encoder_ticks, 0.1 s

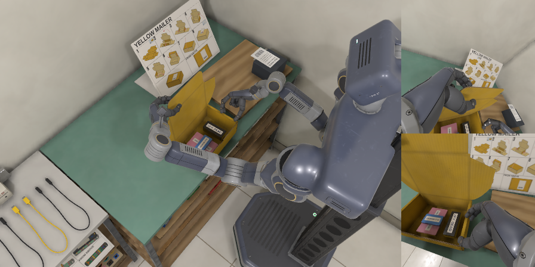R joints 26 1 -31 111 23 -70 24, 451 -70 872, 1 58 -81, 99 -10 -6, 51, tips 17 13 124, 24 79 125, 7 79 125, -10 40 66, -22 39 59. L joints -5 41 33 86 46 -97 20, 573 130 1063, -4 -93 -37, -100 1 10, 31, tips 15 -24 124, 23 -70 125, 6 -70 125, -10 -40 66, -22 -40 59. Torso joints 591. Base. Camera 58 666 2039, 31 -43 -85, -81 -59 0
2349,2055,1698,3309,2307,1248,2317,51,17,13,124,24,79,125,7,79,125,-10,40,66,-22,39,59,1989,2512,2421,3028,2570,944,2279,31,15,-24,124,23,-70,125,6,-70,125,-10,-40,66,-22,-40,59,591,0,0,2048

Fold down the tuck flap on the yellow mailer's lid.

2347,2048,1696,3301,2298,1260,2312,48,9,17,124,23,80,125,6,80,125,-10,40,66,-22,39,59,1990,2514,2420,3026,2569,944,2280,24,15,-28,124,23,-66,125,6,-66,125,-10,-40,66,-22,-40,59,590,0,0,2048
